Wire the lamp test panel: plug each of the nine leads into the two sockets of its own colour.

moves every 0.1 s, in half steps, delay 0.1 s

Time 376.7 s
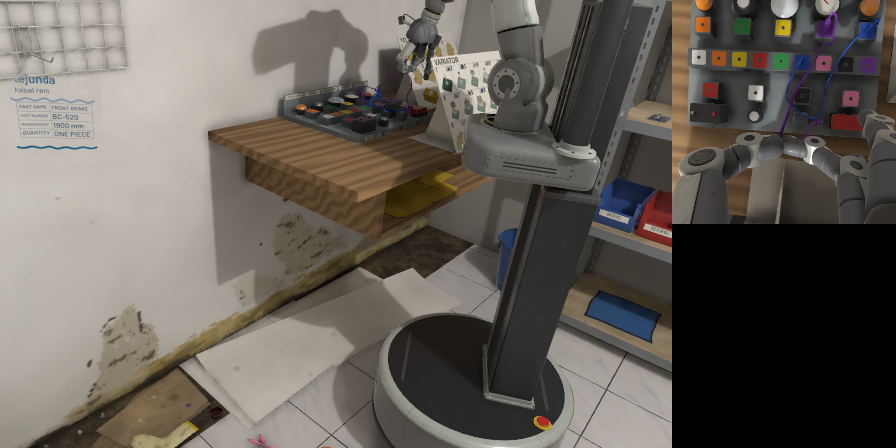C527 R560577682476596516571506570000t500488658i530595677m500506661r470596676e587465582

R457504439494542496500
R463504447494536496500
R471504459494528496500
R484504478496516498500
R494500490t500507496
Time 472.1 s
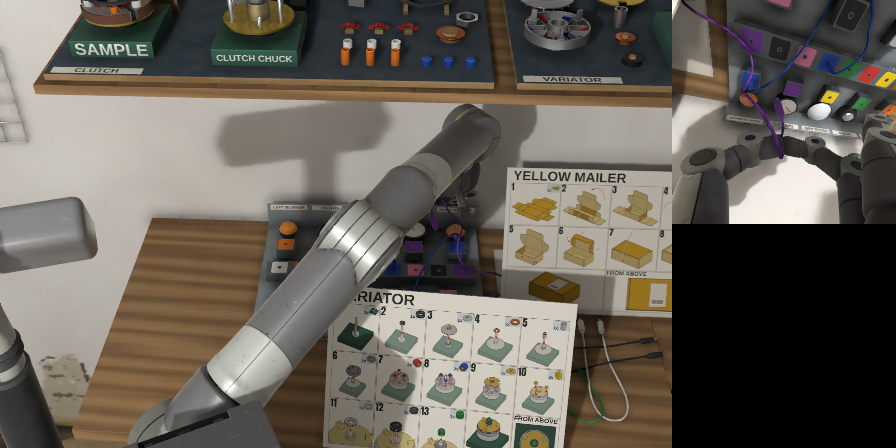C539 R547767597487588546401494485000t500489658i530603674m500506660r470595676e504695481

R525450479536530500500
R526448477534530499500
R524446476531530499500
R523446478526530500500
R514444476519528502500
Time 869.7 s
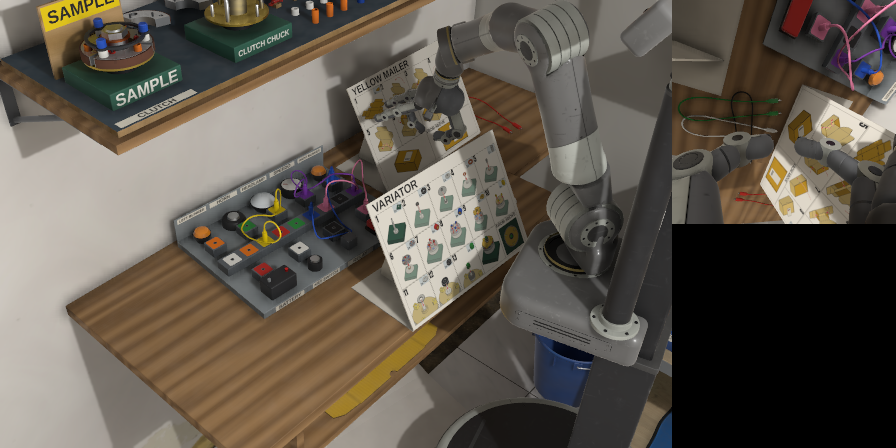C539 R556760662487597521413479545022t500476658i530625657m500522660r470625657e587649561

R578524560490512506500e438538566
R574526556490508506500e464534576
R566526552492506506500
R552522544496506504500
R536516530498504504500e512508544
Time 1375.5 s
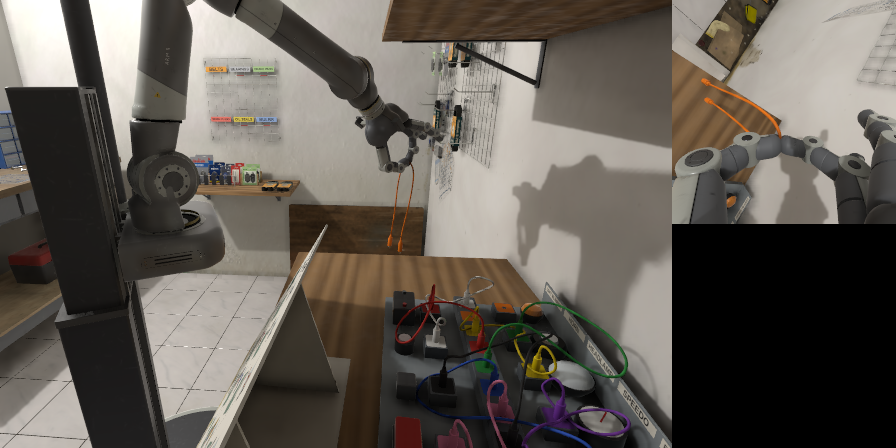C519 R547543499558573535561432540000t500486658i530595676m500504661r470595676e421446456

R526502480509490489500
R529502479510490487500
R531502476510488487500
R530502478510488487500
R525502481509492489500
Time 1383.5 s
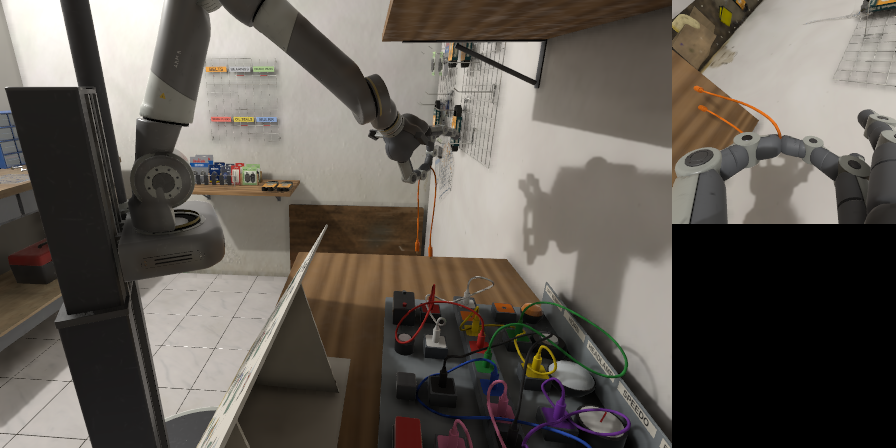C519 R558544492563559551545419538000t500486658i530595676m500504661r470595676e432448456

hold
hold
hold
hold
hold
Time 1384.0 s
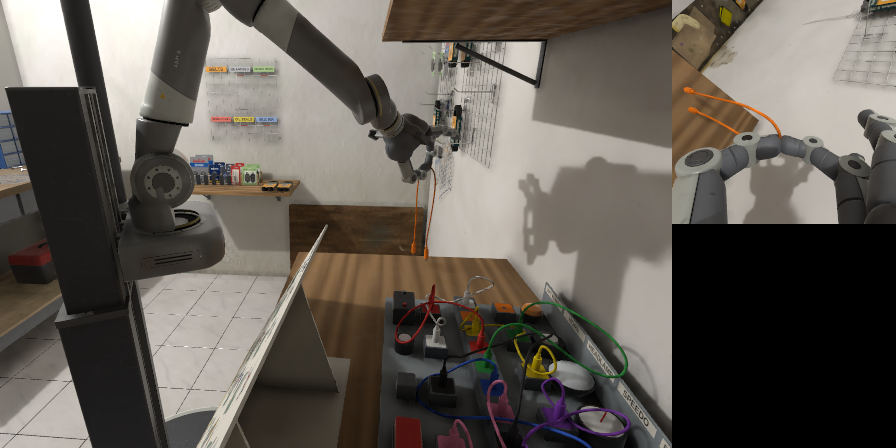C519 R558544492563559551545419538000t500486658i530595676m500504661r470595676e432448456

hold
hold
hold
hold
hold
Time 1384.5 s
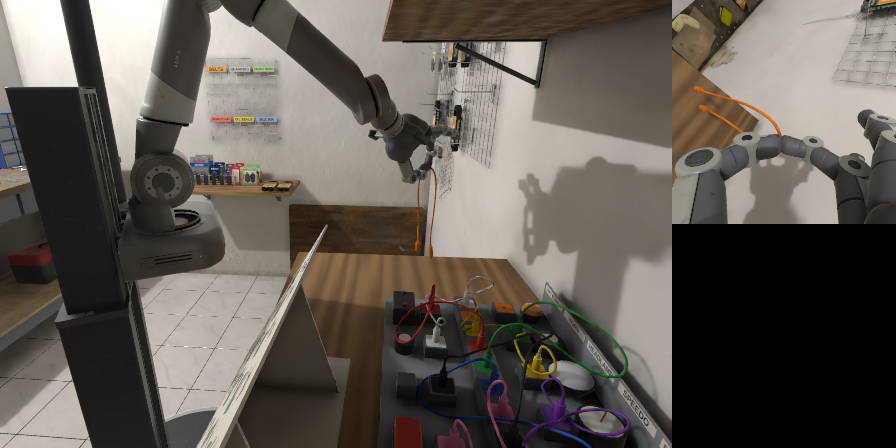C519 R558544492563559551545419538000t500486658i530595676m500504661r470595676e432448456

hold
hold
hold
hold
hold
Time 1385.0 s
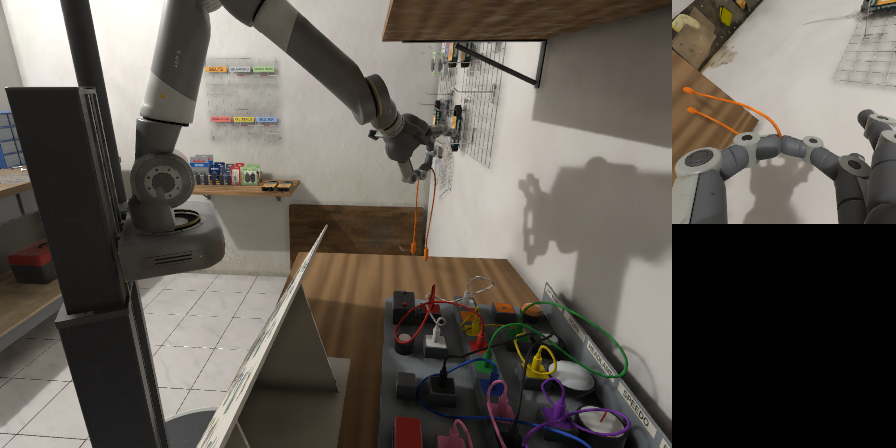C519 R558544492563559551545419538000t500486658i530595676m500504661r470595676e432448456

hold
hold
hold
hold
hold
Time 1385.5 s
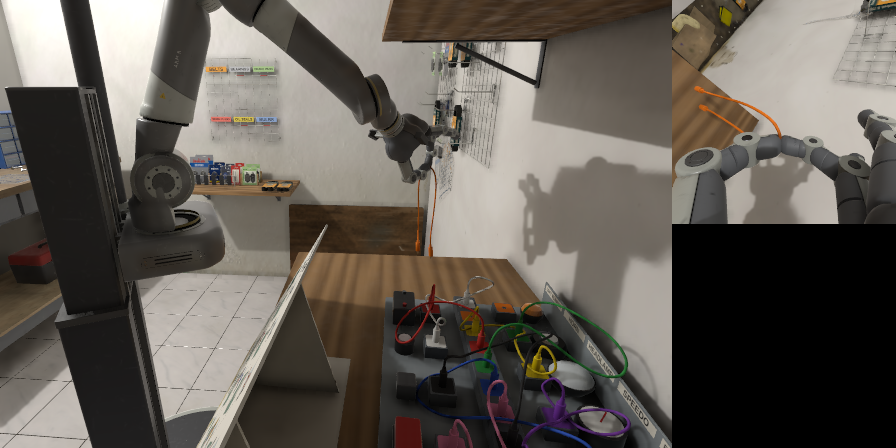C519 R558544492563559551545419538000t500486658i530595676m500504661r470595676e432448456

hold
hold
hold
hold
hold
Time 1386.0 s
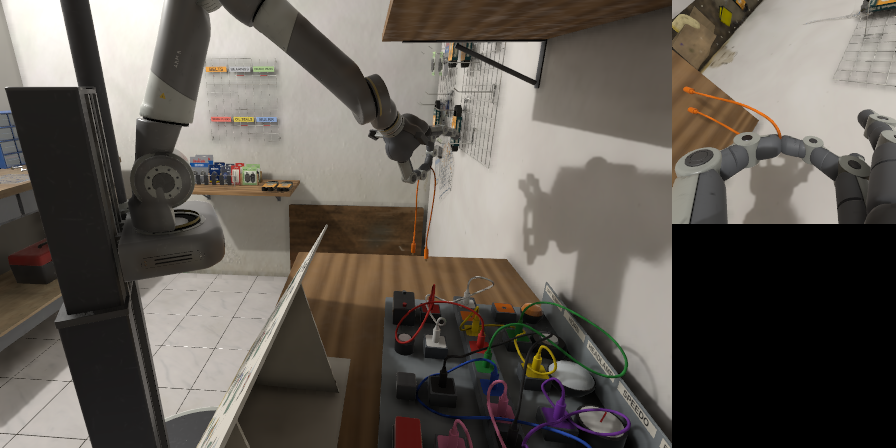C519 R558544492563559551545419538000t500486658i530595676m500504661r470595676e432448456

R500502500
R497508498502498501500
R492514497500496503500e507504508
R487522490501496506500
R479530488501496508500
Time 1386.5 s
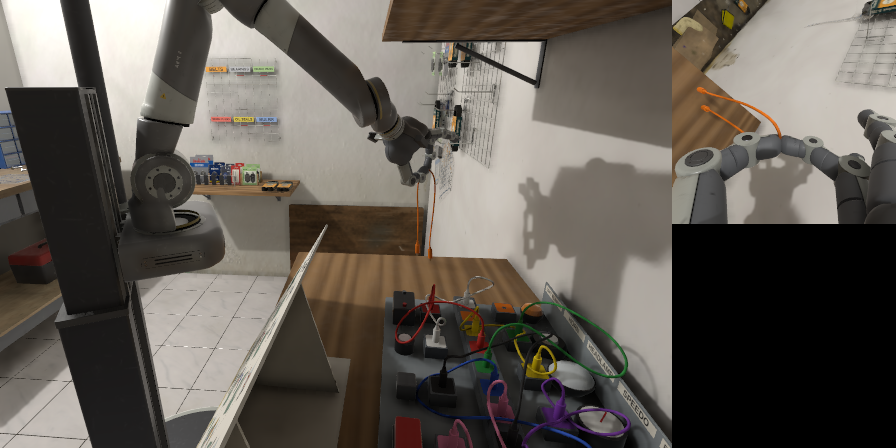C519 R556547491560560553546420539000t500486658i530595676m500504661r470595676e434449457

R473534476497496510500
R468534473494496511500
R465534473495498513500
R465534473493498515500
R467534471490498513500
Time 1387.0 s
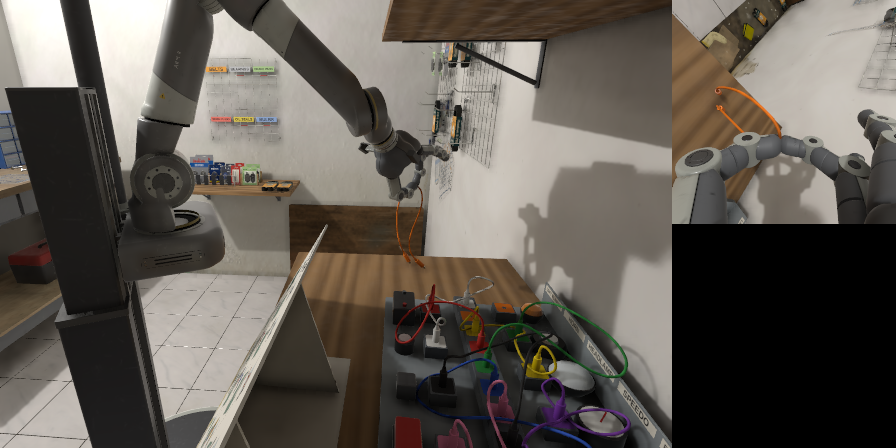C519 R547557484551569551553428544000t500486658i530595676m500504661r470595676e434449456

R467532471489500511500
R465532473487500513500
R465534473488500516500
R465536473488500516500
R467534474487500513500
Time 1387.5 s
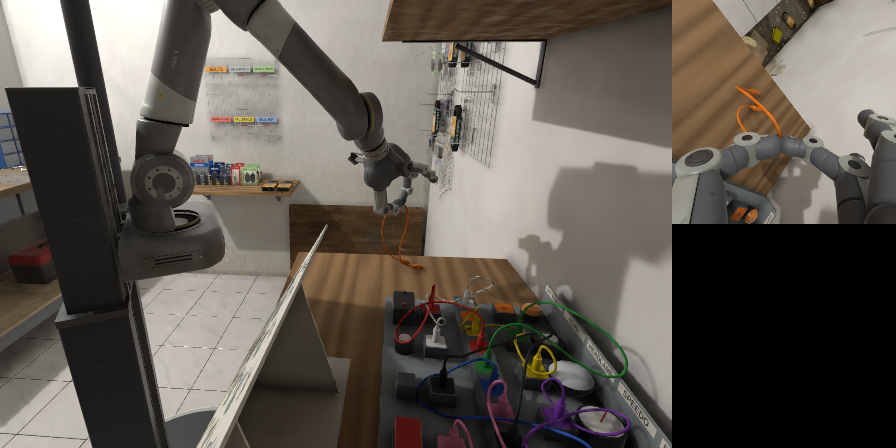C519 R538566476542580543562440551000t500486658i530595676m500504661r470595676e433449455

R468534473487500513500
R468534473487500513500
R467536474487500513500
R467538474489502514500
R469538475489502514500
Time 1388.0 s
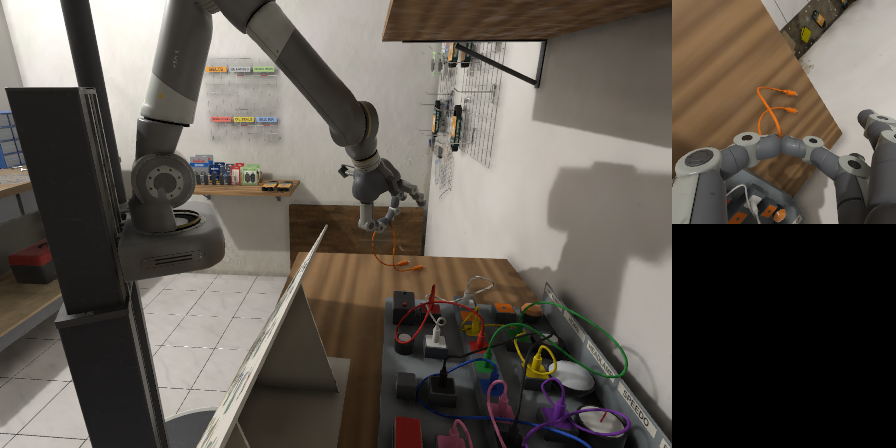C519 R528577468532589533568454557000t500486658i530595676m500504661r470595676e434449456

R469538475487500513500
R469536475487500513500
R468536473489500514500
R470538474490500513500
R469540475490500510500
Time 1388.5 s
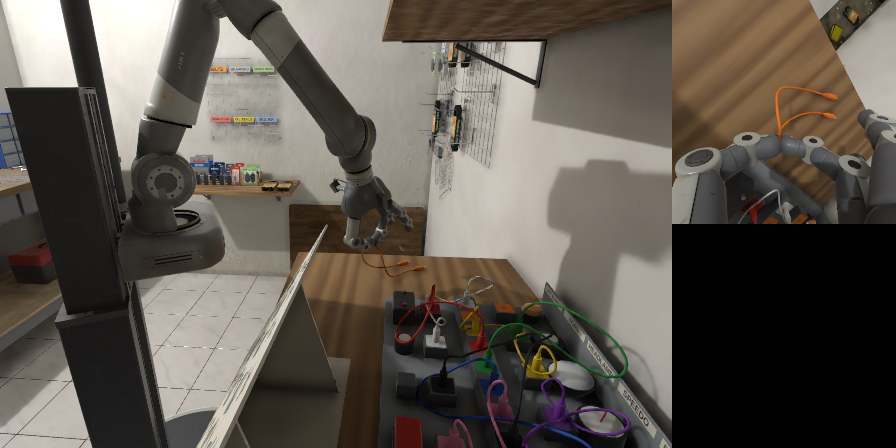C519 R520586461522595524573468561000t500486658i530595676m500504661r470595676e437450458

R469538475491500508500
R469538475494500508500
R470538474494500508500e521510512
R468540473494500508500e523510513
R467540474494498508500
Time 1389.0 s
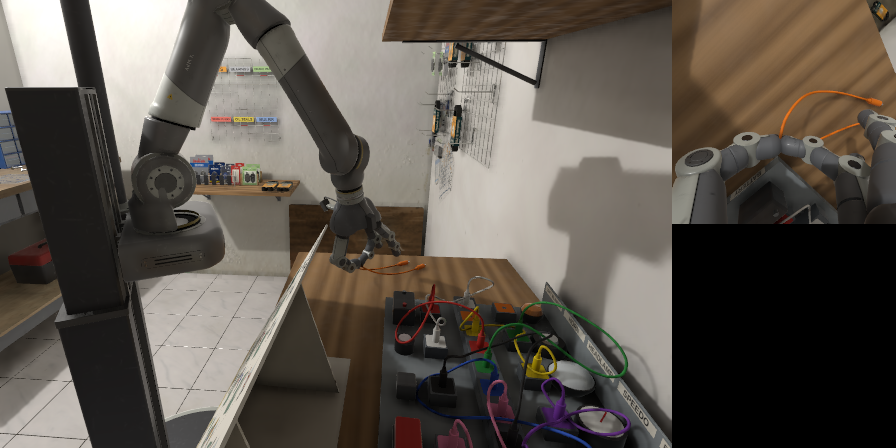C519 R511597454514597517575478563000t500486658i530595676m500504661r470595676e442452461

R469538475494496508500
R473534476494496508500
R476530481494496508500
R486518489
hold
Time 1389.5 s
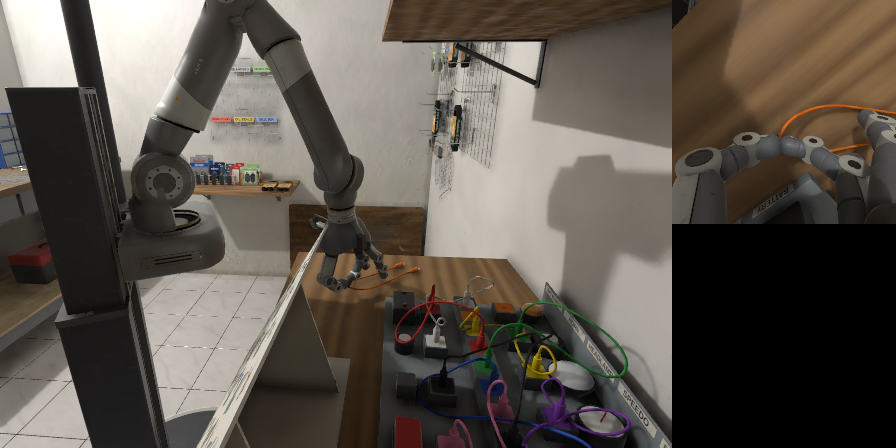C519 R504607447507599512574487566000t500486658i530595676m500504661r470595676e450456462

hold
R500498500
hold
hold
R500500500497500500500t500503497i500508497m500495494r500507496
R502500501493500502500t500494499i500520489m500510498r500517491
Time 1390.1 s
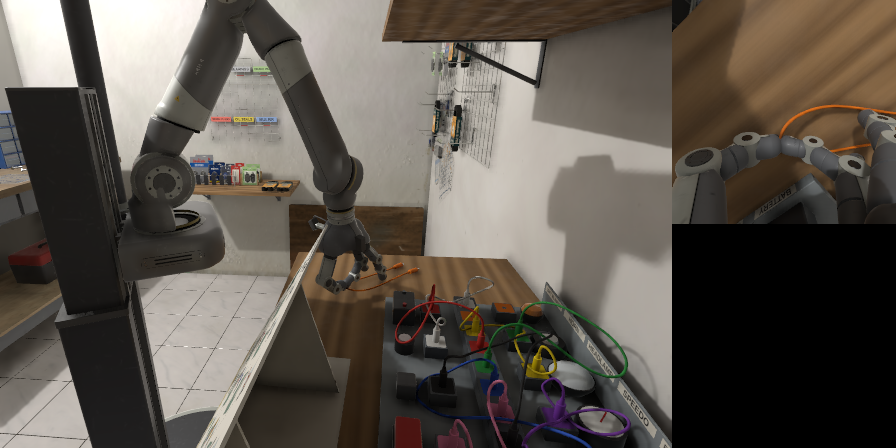C519 R504607447507599511574487566000t500486658i530596675m500504661r470596676e449456463

R502500501492500504500t500487501i500523486m500520499r500526484
R502500501495500503500t500485501i500518488m500521500r500520487
R500500500495500503500t500490501i500514489m500515501r500514489
R500500500493500505500r500507494
R500500503493500505500m500502500
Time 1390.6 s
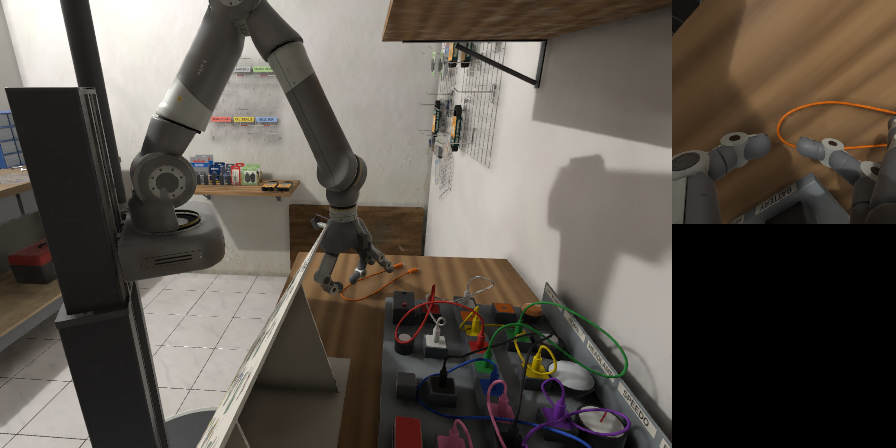C519 R504607447504600506574493567029t500473658i530621660m500525660r470622660e449457466

R502500501493500502500
R500500500493500502500
R500498500495500503500
R502494501
R500488500499500502500
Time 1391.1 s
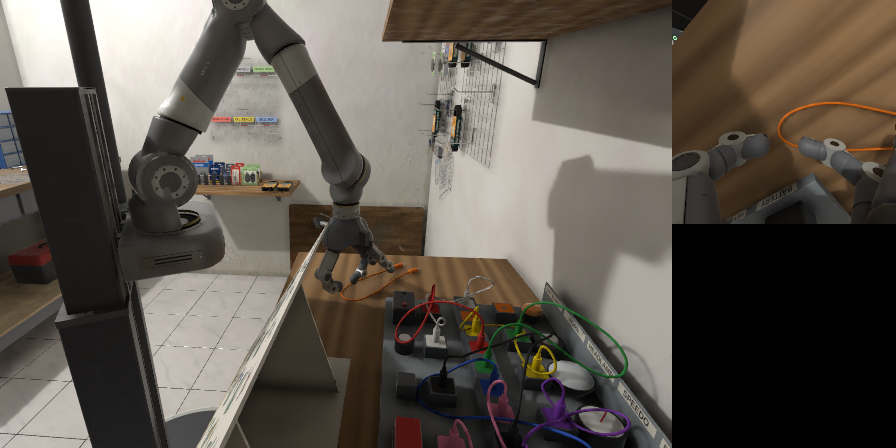C519 R504606447501600500574499567030t500472658i530625657m500526660r470625657e449458472

R498476499
R499462502
R499450502
R498446499
R500466500
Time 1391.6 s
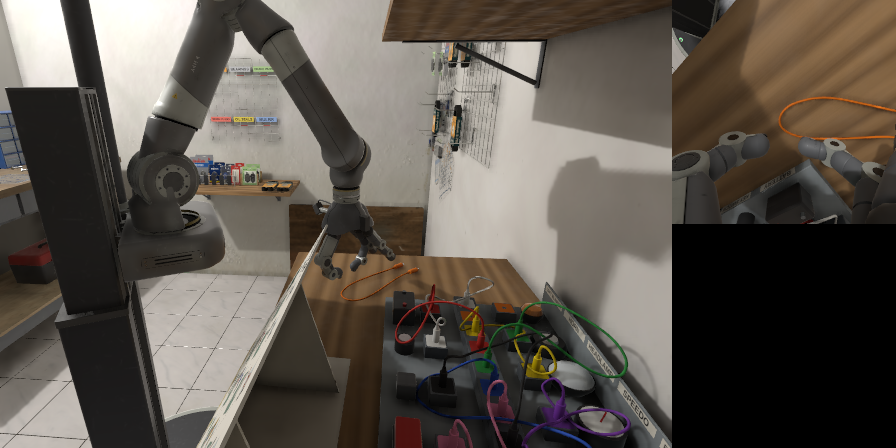C519 R504597447501600500574500567030t500472658i530625657m500526660r470625657e443454470

hold
hold
R501500498
R501496498t500504499m500496500
R509484507508508499500t500503499i500499501m500498499r500499501
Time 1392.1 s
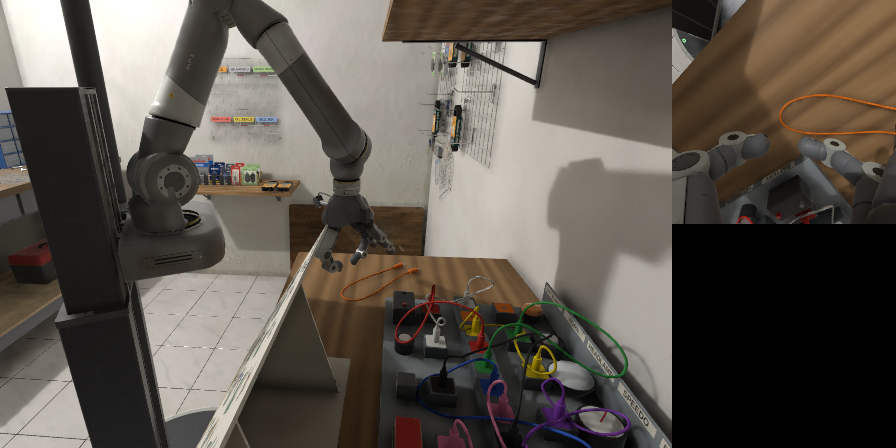C519 R504594447500600500574500567030t500472658i530625657m500526660r470625657e439453469

R519472518518518496500t500505498i500495504m500494498r500497503
R531476529529530492500t500500499i500501500m500499500r500499500
R542486541538542487500t500502499i500498502m500496499r500499501
R549492548544550489500t500501501i500503498m500500501r500502498e519504482
R547494550549552493500t500501500i500500501m500497499r500501500e529508489
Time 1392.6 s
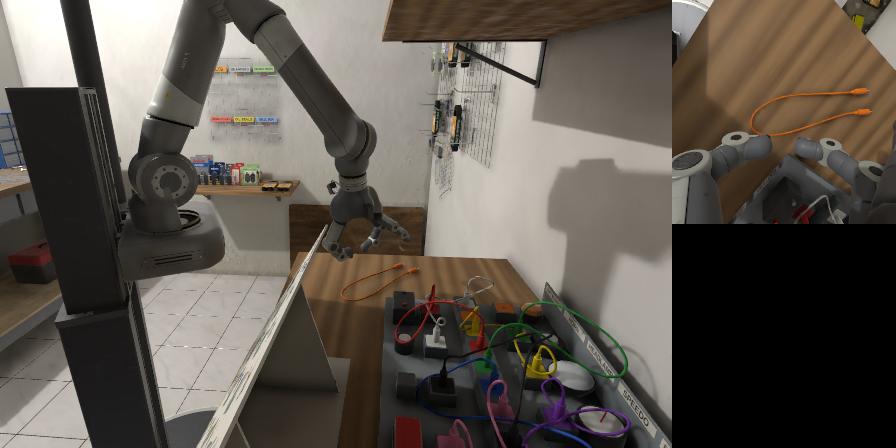C519 R513588457512596527591479536022t500476657i530623658m500521659r470624657e440452463

R546494549549550493500t500500501i500501499m500501501r500500499
R542496543549546490500r500501499
R539496541545542487500i500501499
R539498538544542489500i500503497
R538502540544542489500i500504496
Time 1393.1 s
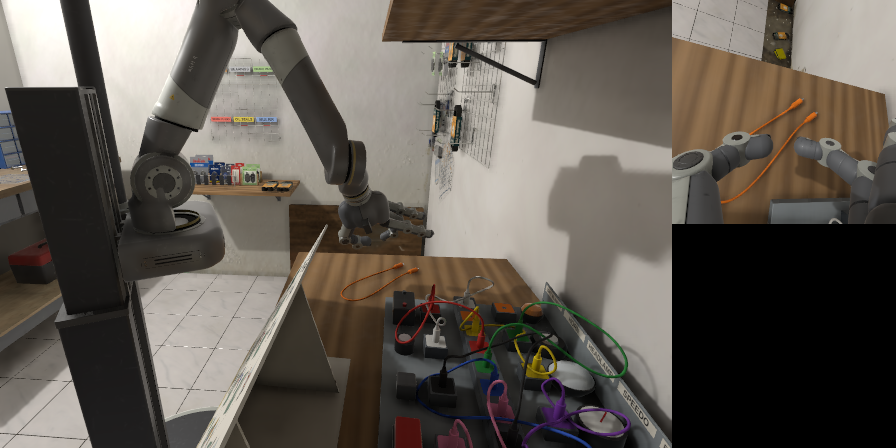C519 R525587469534578553594467488022t500476658i530622660m500521660r470625657e446454460

R538506540541544489500
R535516540539544492500
R532526540535546497500i500504496
R524546534529546502500
R512562527522542504500i500503497
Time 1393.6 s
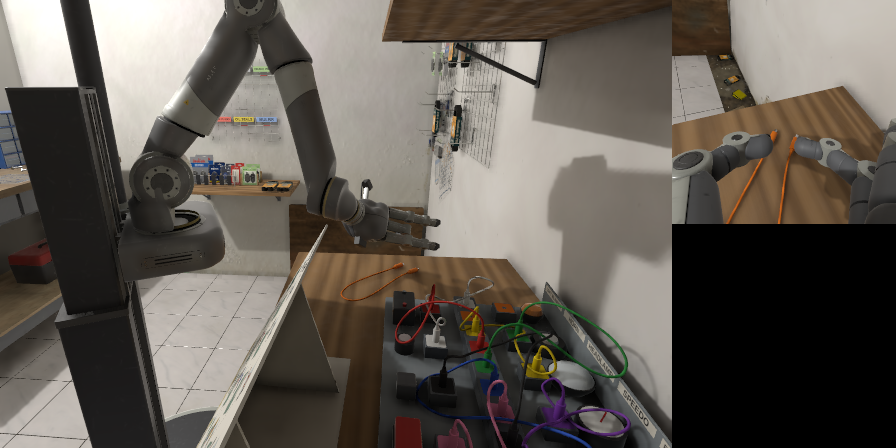C519 R535590480561555557577476441022t500476658i530622660m500522660r470625657e458461463

R505568519512532501500
R503564512504522498500
R499540504501512496500
R497514500
Ri500503497
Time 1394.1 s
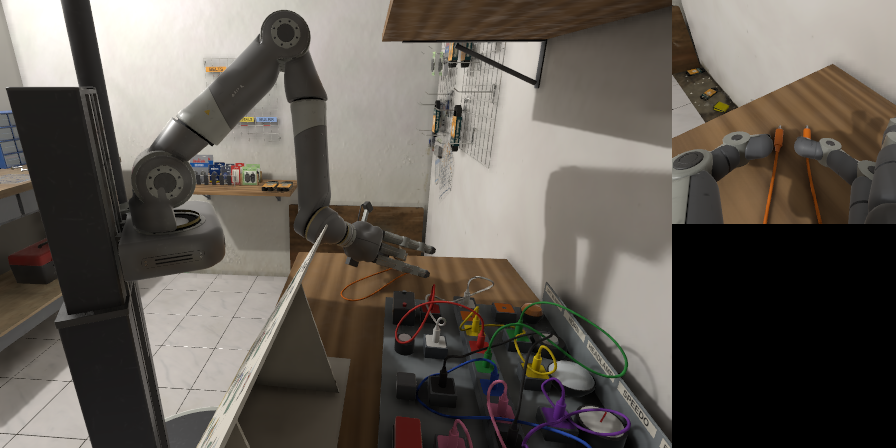C519 R537604484573551547562482424022t500476658i530621660m500522660r470625657e471474474

hold
R503504502
R509514507i500503497
R516528512500498500500
R520534513
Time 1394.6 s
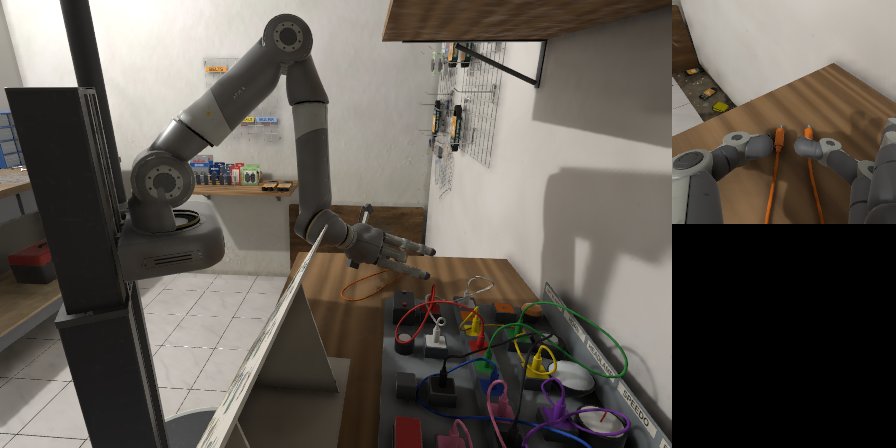C519 R538606485573550547562482424022t500476658i530620662m500522660r470625657e472476475

R520532510499498502500i500503497
R512524507
R506514505i500503497
R503510502i500503497
Rt500500501i500503497
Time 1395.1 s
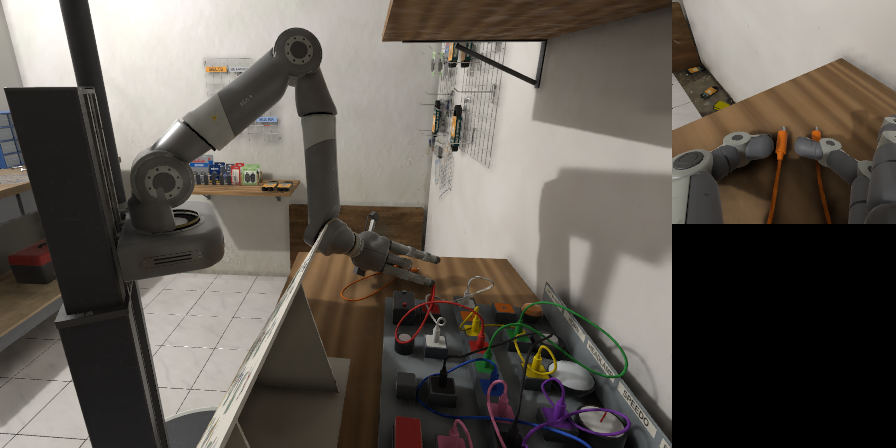C519 R541612487571551548563483424022t500477657i530617663m500522660r470625657e477482478

hold
Ri500505496
Rt500504501i500509492m500496500
R503508502t500505501
Rm500495500
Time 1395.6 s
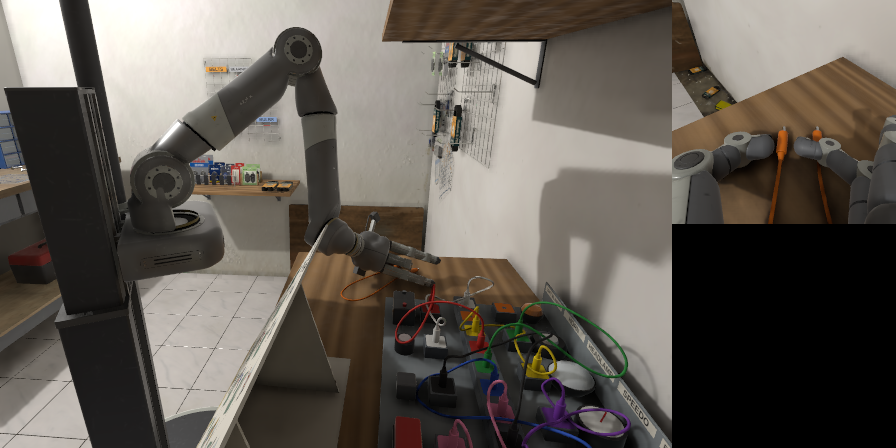C519 R541612487571552548564484425019t500478657i530619662m500520660r470625657e477482477

Rt500504500m500495500
Rt500504500m500495500
R504508498m500495500
Rt500504500m500495500
Rt500504500m500495500
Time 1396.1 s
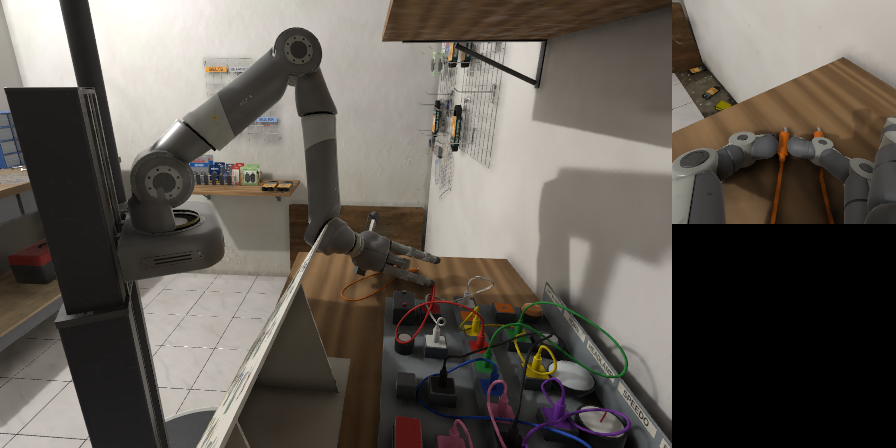C519 R541612488571552548563484424007t500482658i530619662m500512660r470625657e477482478

Rt500505500m500495500
Rt500505500m500495500
Rt500503498i500505496m500495497r500499501
Rt500508494i500502499m500487491r500495504
Rt500513491i500497502m500479485r500493506
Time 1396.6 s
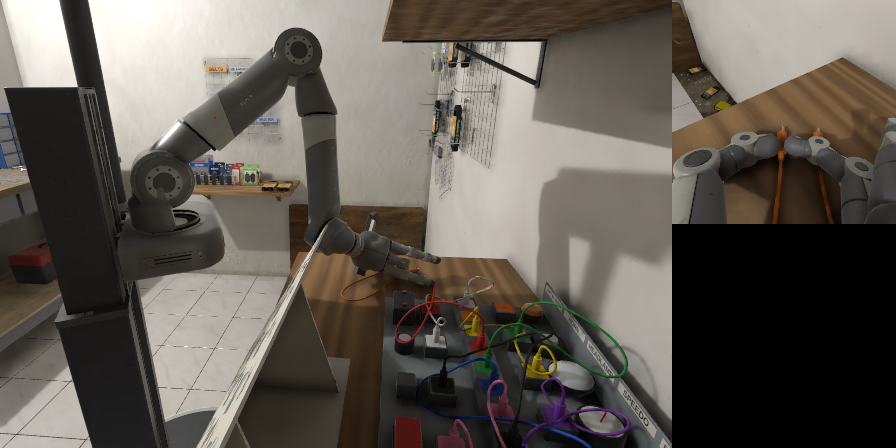C519 R542612488571551548563483424004t500483659i530620661m500510661r470625657e477482478

Rt500514491i500492506m500478484r500493506
R501506498t500516491i500492506m500476484r500492506
R501502498i500492506r500492506
R501496498i500492505r500492506
R500488500i500492505m500476483r500492505
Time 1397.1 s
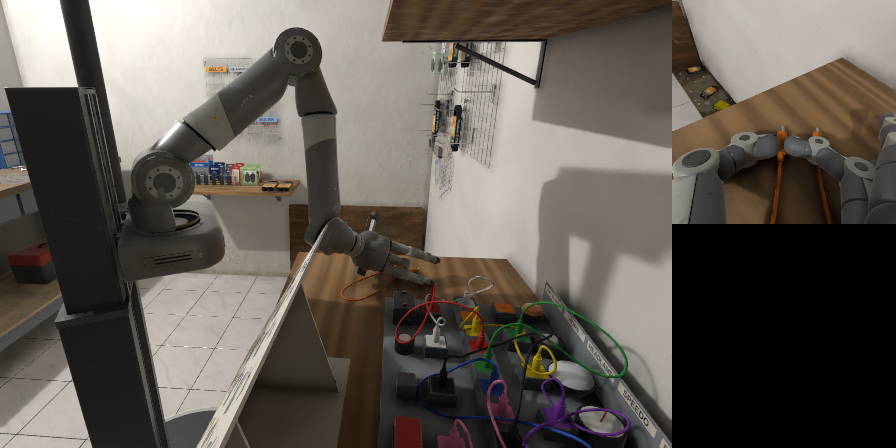C519 R542612487571552547563482424003t500483659i530610668m500510661r470614665e476481478

R499480502i500492505r500492505
R498474499t500514491i500492505m500478484r500492505
R500472500t500511494i500492505m500483489r500492505
R500482500t500508495i500494503m500487492r500492505
Ri500497501r500493504
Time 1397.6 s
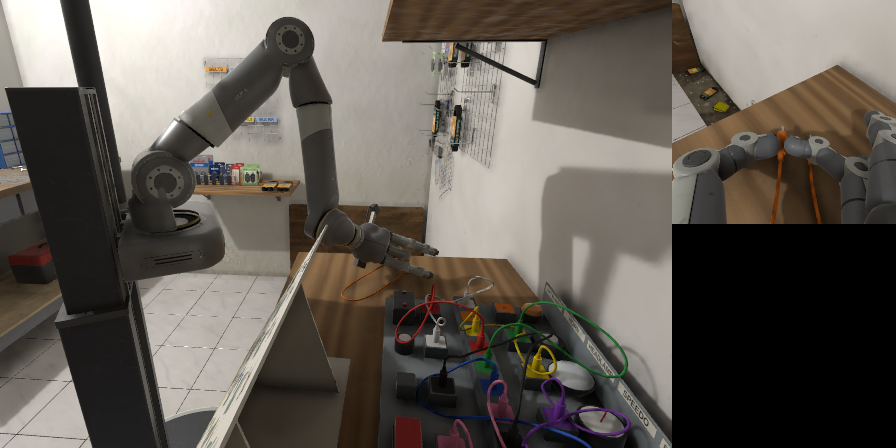C519 R542606488572551547563482425003t500483659i530600675m500510661r470603673e472477477

Rr500496502
Ri500499500
R500496500t500509495i500498501m500486491
R501476496t500510494i500497501m500485490r500499500
R501456488499498504500m500484490
